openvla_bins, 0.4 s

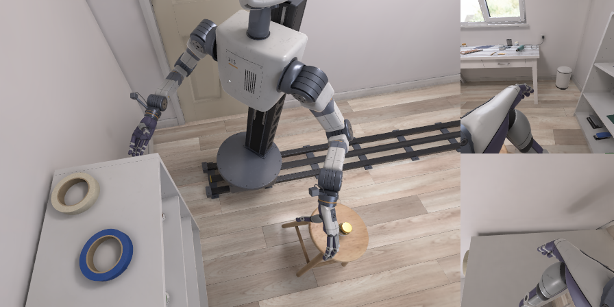R -368 -39 925, 23 68 -69, -71 61 36, 96, tips 15 -12 123, 21 106 124, 4 106 125, -13 107 122, -28 104 102. L 283 299 806, -48 71 52, -47 -70 54, 96, tips 15 27 115, 21 -120 115, 4 -120 117, -12 -121 112, -28 -117 92. Base. Camera 1649, -1 -51 -86

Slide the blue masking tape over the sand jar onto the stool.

128 128 128 128 128 128 255 128 128 128 128 128 128 128 128 128 128 128 128 128 128 128 70 125 78 127 146 160 253 128 128 128 128 128 128 128 128 128 128 128 128 128 128 128 128 128 128
